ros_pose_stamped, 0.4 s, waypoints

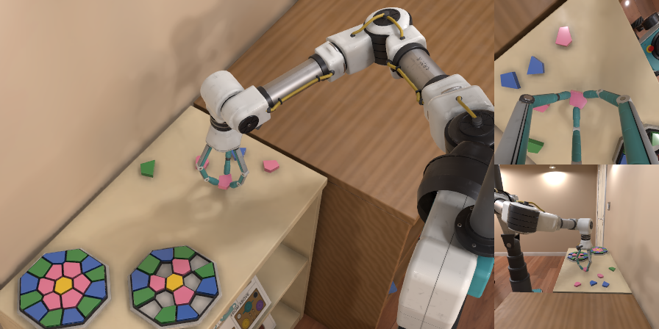R 547 -255 44, 0 0 -100, -28 96 0, 30, tips 0 -20 199, 19 11 199, -19 10 199. Base. Camera 54 676 1418, 26 -57 -78, -90 -43 1
pose: {position: {x: 0.5467, y: -0.2550, z: 0.0444}, orientation: {x: -0.141, y: 0.990, z: 0.000, w: 0.000}}
gripper: {position: 0.0297}
thumb: {thumb_x: 0.0000, thumb_y: -0.0202, thumb_z: 0.1990}
index: {index_x: 0.0190, index_y: 0.0113, index_z: 0.1994}
middle: {middle_x: -0.0188, middle_y: 0.0105, middle_z: 0.1989}
base: {forward: 0.0000, left: 0.0000, turn_left: 0.000}

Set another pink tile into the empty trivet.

pose: {position: {x: 0.5307, y: -0.1724, z: 0.0459}, orientation: {x: 0.211, y: 0.977, z: 0.004, w: -0.002}}
gripper: {position: 0.0144}
thumb: {thumb_x: 0.0000, thumb_y: -0.0097, thumb_z: 0.1965}
index: {index_x: 0.0040, index_y: 0.0012, index_z: 0.1943}
middle: {middle_x: -0.0063, middle_y: 0.0050, middle_z: 0.1954}
base: {forward: 0.0000, left: -0.0001, turn_left: 0.000}
